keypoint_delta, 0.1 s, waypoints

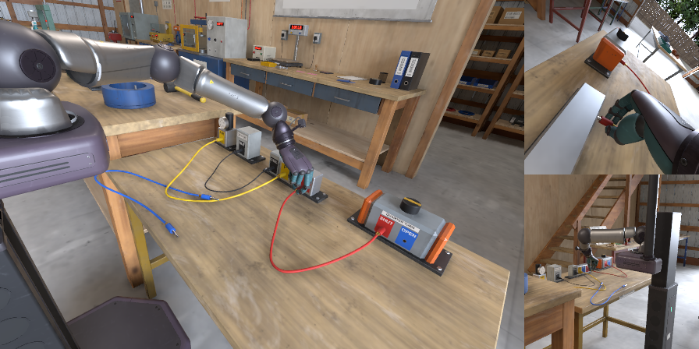R 151 412 659, 4 100 3, 67 -1 -75, 7, tips 11 37 124, 21 60 126, 3 58 126, -10 43 56, -22 42 51. Base. Camera 460, 4 49 87, 100 -9 0

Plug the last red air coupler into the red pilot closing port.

R506500511504500497496500507t508533483i499481493m502483491r500499500l500500500 B500500501
